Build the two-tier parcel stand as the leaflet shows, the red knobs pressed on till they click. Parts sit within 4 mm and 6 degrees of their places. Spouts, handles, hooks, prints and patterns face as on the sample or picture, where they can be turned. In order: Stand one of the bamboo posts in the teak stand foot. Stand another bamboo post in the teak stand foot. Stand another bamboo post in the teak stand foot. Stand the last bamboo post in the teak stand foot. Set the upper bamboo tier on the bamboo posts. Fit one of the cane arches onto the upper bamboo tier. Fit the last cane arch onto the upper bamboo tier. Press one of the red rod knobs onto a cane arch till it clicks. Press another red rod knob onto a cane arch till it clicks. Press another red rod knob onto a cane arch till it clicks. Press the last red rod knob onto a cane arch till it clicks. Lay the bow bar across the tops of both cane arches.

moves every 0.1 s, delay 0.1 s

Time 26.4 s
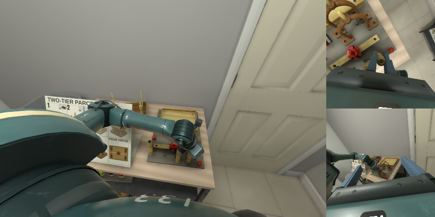C540 R592550266451507587587512548110e585607186 L531624326529593523561501421019e444576334 E534540

L496470504501499500500
L489470516500496500500
L481475528500493500500
L475481536500492500500
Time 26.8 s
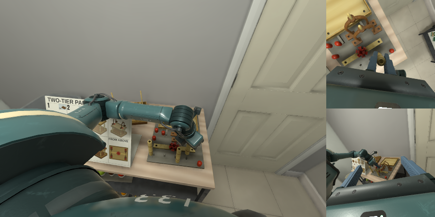C540 R592550266451507587587512548110e585607186 L528611331528593525564501424019e442570336 E534540

L472485541500491500500
L472486543500491500500
L472486542500491500500
L471486542500490500500
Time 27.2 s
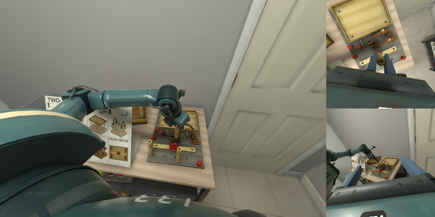C540 R592550266451507587587512548110e585607186 L515604349524593528574501433019e429563336 E534540

L471486542500490500500e480484495
L471486542501491501500e483484496
L471486542501491501500e486486496
L471486542500490500500
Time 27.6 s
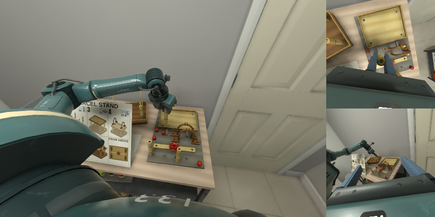C540 R592550266451507587587512548110e585607186 L502598367519593531583502444019e420556333 E534540

L471486542500490500500
L472486541501491500500
L472485541501491500500
L471486541500490500500
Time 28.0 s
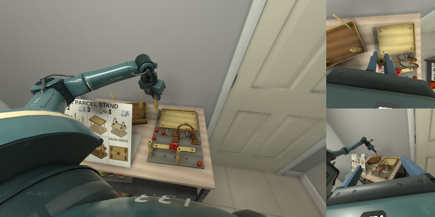C540 R592550266451507587587512548110e585607186 L489592386515593534590501457019e416552332 E534540

L471486542500490500500
L471486541501491500500
L472486541501491501500
L471486541500490501500
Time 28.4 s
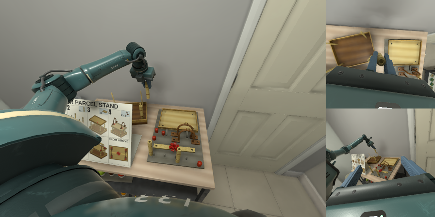C540 R592550266452507587587512548110e585607186 L476585404510593536596501471019e417550333 E534540

L472487540500491500500
L476492535501492500500
L481498528501493501500
L488506517501496501500
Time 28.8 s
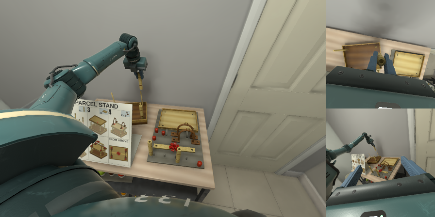C540 R592550266452507587587512548110e585607186 L465581420505593536599501484019e424548337 E534540

L495512508
L498509502
hold
L500500500
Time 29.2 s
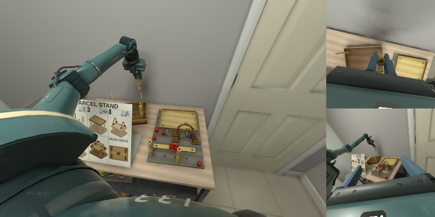C540 R592550266451507587587512548110e585607186 L462584424504593537599501486019e426549338 E534540

hold
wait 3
L501504504
L501509508499499499500
L501510508
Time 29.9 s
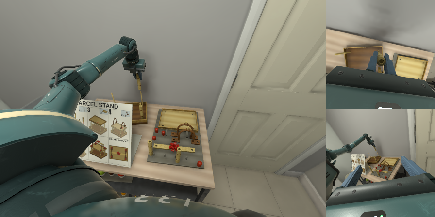C540 R592550266451507587587512548110e585607186 L462585424504593537599501486019e427549338 E534540

L501509505
L500509501
L500509500
L500512500
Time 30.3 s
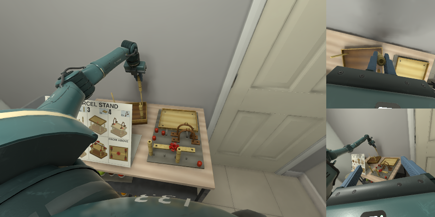C540 R592550266451507587587512548110e585607186 L463589427505593536599500487019e430550339 E534540

L500516500
L500522500
L500527500
L500531500
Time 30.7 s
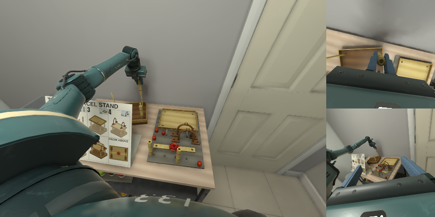C540 R592550266451507587587512548110e585607186 L463596427505593536599500487019e430553339 E534540

L500533500
L500534500
L500533500
L500528500
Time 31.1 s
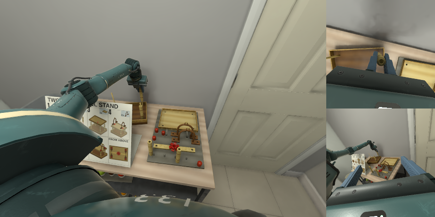C540 R592550266451507587587512548110e585607186 L463611427505593536599500487019e431558338 E534540

L499522500
L500516500
L500511499
L500505500
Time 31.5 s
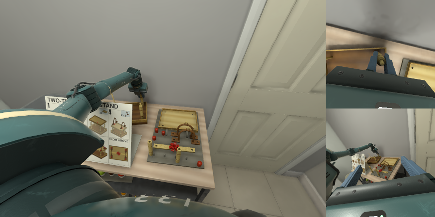C540 R592550266451507587587512548110e585607186 L463621427505593536599500487019e433562337 E534540

hold
L500500500
hold
L500500500500500500513
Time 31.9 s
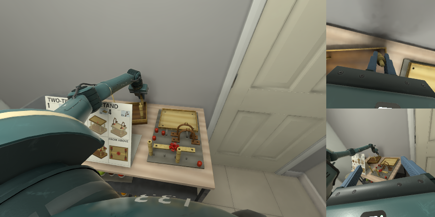C540 R592550266451507587587512548110e585607186 L463623427505593536599500486019e433562337 E534540

hold
hold
hold
L499499499
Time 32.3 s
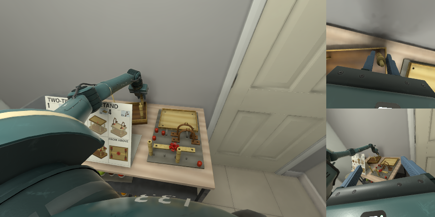C540 R592550266451507587587512548110e585607186 L463623427505593536599500486032e433562337 E534540

L499493497
L499485494
L499473490
L499464486500501500503
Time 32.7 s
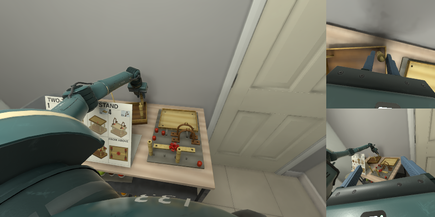C540 R592550266451507587587512548110e585607186 L462618425505593536599500487032e430561337 E534540

L502460480
L507461473500502500500
L514469465500504500500
L520478459500506499500
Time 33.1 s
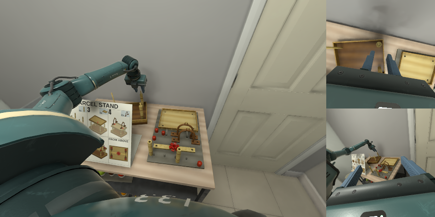C540 R592550266451507587587512548110e585607186 L464601414505593537599501484035e419555333 E534540

L522483457499507499500
L523485457499507500500
L524488455499507500500
L524490454499507500500
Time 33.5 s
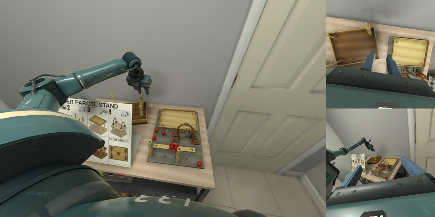C540 R592550266451507587587512548110e585607186 L474593395509593536597501474035e411551329 E534540

L524493454499506500500
L525495454500506500500
L524497454500507500500
L524500454499507499500e503499502
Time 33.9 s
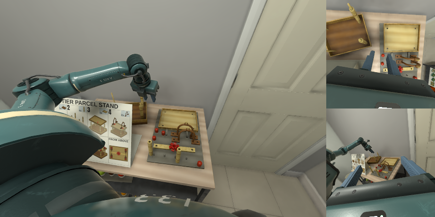C540 R592550266451507587587512548110e585607186 L484590375512593536594501465035e409550328 E534540

L525502454499507499500
L525504454499507500500
L524507454499506500500
L523510455499506500500
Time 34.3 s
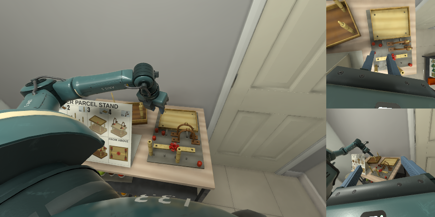C540 R592551266451507587587512548110e585607186 L495591355516593534589501455035e411552329 E534540

L523513455499507500500
L523515456500507500500
L522518457500507500500
L521520458500506500500e531520507
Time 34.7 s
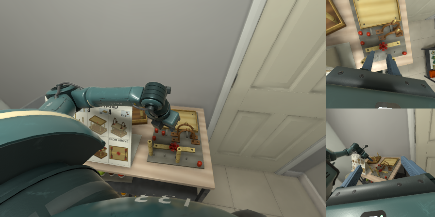C540 R592551266451507587587512548110e585607186 L505597335519593532584501446035e421559333 E534540

L519520465500505500500
L517520475499505500500
L512519487
L507516497
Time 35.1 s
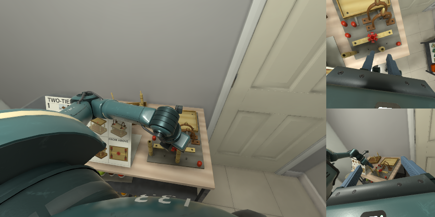C540 R592551266451507587587512548110e585607186 L513607322522593530580501440035e433568335 E534540

L502509501
hold
L500500501
hold
L500500500
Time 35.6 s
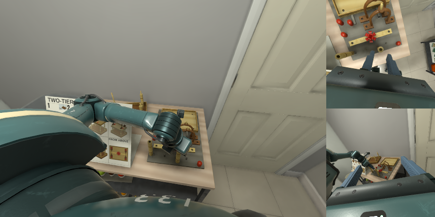C540 R592551266451507587587512548110e585607186 L515610322522593530580500440035e434570335 E534540

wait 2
L501506502
L503514504501500500500
L504522506
L506527507500501500500
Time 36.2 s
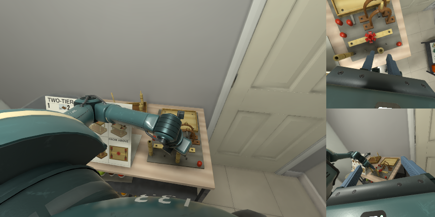C540 R592551266451507587587512548110e585607186 L515613323522593530580501440035e434571334 E534540

L506525507
L504520506
L503514505
L502510504
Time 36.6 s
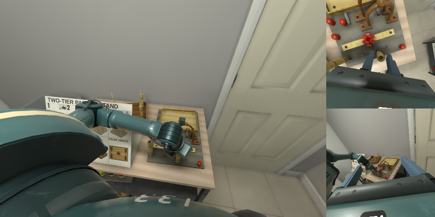C540 R592551266451507587587512548110e585607186 L517623326522593530580501440035e434575332 E534540

L501505502
L501502500
hold
L500500500
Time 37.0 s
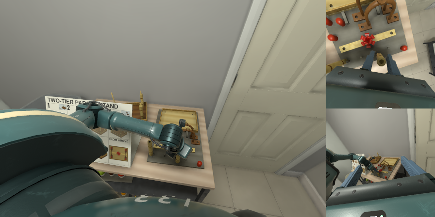C540 R592551266451507587587512548110e585607186 L518626327522593530580501439035e434575332 E534540

L499500500500500500465
hold
hold
hold
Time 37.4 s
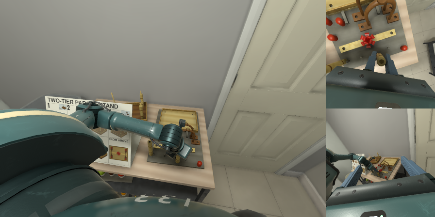C540 R592551266451507587587512548110e585607186 L518626327522593530580501439021e434575332 E534540

hold
hold
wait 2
L500493500
L500484500
